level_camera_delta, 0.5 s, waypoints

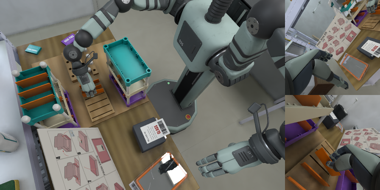R -181 696 349, 0 100 1, 46 1 -89, 0, tips 13 33 104, 17 46 105, 4 45 105, -10 43 102. L 239 458 38, 0 100 0, 91 0 41, 81, tips 13 10 103, 18 -89 104, 3 -89 105, -11 -90 102. Base. Camera 1576, 7 90 44, 100 -8 0

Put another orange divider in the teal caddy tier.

R499379499500500500501t501506498i500495498m500499500r500498499 L500500500500500500500
